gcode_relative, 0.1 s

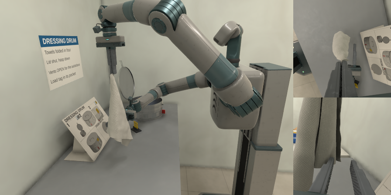R 683 84 222, 36 93 -7, 93 -36 0, 38. L 637 94 522, 0 0 -100, 98 -18 0, 2. Base. Camera 346 956 667, 14 -94 -31, -99 -14 -4

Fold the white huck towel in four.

T2 G91 G1 X0.0 Y0.0 Z0.0 A0.0 B0.0 C0.0 S0.0
